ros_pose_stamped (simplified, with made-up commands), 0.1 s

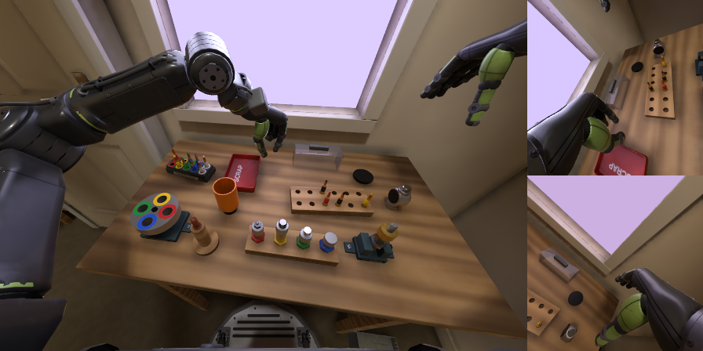R 440 -360 264, 0 0 -100, 100 0 0, 96, tips 15 -12 123, 21 106 124, 4 106 125, -13 107 122, -28 104 102. L 451 -17 144, -1 -1 -100, -57 82 0, 9, tips 15 -30 125, 15 -64 126, 6 -44 74, -10 -40 66, -21 -39 59. Camera 102 -1 412, 70 0 -72, 0 -100 0
right_pose: {position: {x: 0.4399, y: -0.3603, z: 0.2636}, orientation: {x: -0.707, y: -0.707, z: 0.001, w: 0.001}}
right_gripper: {position: 0.0960}
right_thumb: {thumb_x: 0.0149, thumb_y: -0.0120, thumb_z: 0.1231}
right_index: {index_x: 0.0211, index_y: 0.1056, index_z: 0.1242}
right_middle: {middle_x: 0.0039, middle_y: 0.1063, middle_z: 0.1253}
right_ring: {ring_x: -0.0125, ring_y: 0.1067, ring_z: 0.1216}
right_little: {little_x: -0.0281, little_y: 0.1043, little_z: 0.1022}
left_pose: {position: {x: 0.4511, y: -0.0168, z: 0.1444}, orientation: {x: 0.300, y: -0.954, z: 0.004, w: 0.005}}
left_gripper: {position: 0.0091}
left_thumb: {thumb_x: 0.0150, thumb_y: -0.0299, thumb_z: 0.1246}
left_index: {index_x: 0.0150, index_y: -0.0641, index_z: 0.1258}
left_middle: {middle_x: 0.0065, middle_y: -0.0439, middle_z: 0.0738}
left_ring: {ring_x: -0.0103, ring_y: -0.0404, ring_z: 0.0664}
left_little: {little_x: -0.0212, little_y: -0.0391, little_z: 0.0595}

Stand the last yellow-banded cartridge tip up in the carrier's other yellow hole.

right_pose: {position: {x: 0.4399, y: -0.3604, z: 0.2636}, orientation: {x: -0.707, y: -0.707, z: 0.001, w: 0.001}}
left_pose: {position: {x: 0.4342, y: -0.0680, z: 0.1443}, orientation: {x: 0.317, y: -0.949, z: 0.003, w: 0.006}}
left_gripper: {position: 0.0092}
left_thumb: {thumb_x: 0.0158, thumb_y: -0.0298, thumb_z: 0.1246}
left_index: {index_x: 0.0148, index_y: -0.0639, index_z: 0.1257}
left_middle: {middle_x: 0.0064, middle_y: -0.0440, middle_z: 0.0740}
left_ring: {ring_x: -0.0104, ring_y: -0.0406, ring_z: 0.0664}
left_little: {little_x: -0.0208, little_y: -0.0390, little_z: 0.0595}
